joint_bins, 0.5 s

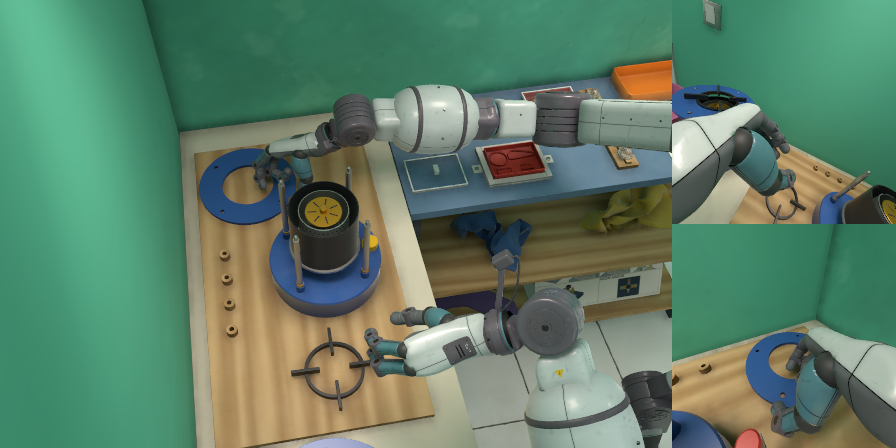R joints 64 43 -24 73 41 -53 56, 924 -487 840, 31 40 -86, 79 -62 -1, 38, tips 23 18 143, 22 98 145, 9 55 93. L joints 76 28 -49 124 13 -92 116, 745 -11 1079, 49 -59 -64, -77 -64 1, 29, tips 22 -33 153, 30 -83 155, 6 -83 155. Torso joints 443. Base. Camera 852 490 2049, -3 -59 -81, -100 7 -1

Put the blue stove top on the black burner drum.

127 123 127 120 125 135 126 82 128 128 128 128 128 128 128 128 128 128 128 128 127 128 128 128 62 128 128 128 128 128 128 128 128 128 128 128 128 128
